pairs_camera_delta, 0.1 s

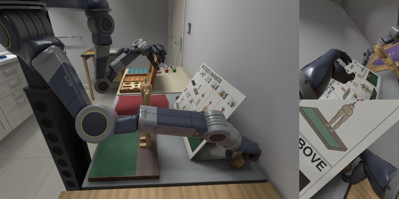R 311 208 560, 18 86 48, 93 -30 19, 52, tips 15 13 124, 24 80 126, 7 80 125, -10 40 66, -22 39 60. L 43 -165 741, 38 87 -31, -28 43 86, 35, tips 14 -22 124, 23 -71 125, 6 -72 125, -10 -41 66, -21 -39 60. Base. Camera 491, -3 -89 -46

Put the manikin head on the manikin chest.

R: position x=+0 y=+0 z=+0 grip=-10 thumb thumb_x=+0 thumb_y=+6 thumb_z=+0 index index_x=+0 index_y=-5 index_z=+0 middle middle_x=+0 middle_y=-5 middle_z=+0 ring ring_x=+0 ring_y=+0 ring_z=+0 little little_x=+0 little_y=+0 little_z=+0 | L: position x=+0 y=+0 z=+0 grip=-1 thumb thumb_x=+0 thumb_y=-1 thumb_z=+0 index index_x=+0 index_y=+1 index_z=+0 middle middle_x=+0 middle_y=+0 middle_z=+0 ring ring_x=+0 ring_y=+0 ring_z=+0 little little_x=-1 little_y=+0 little_z=-1
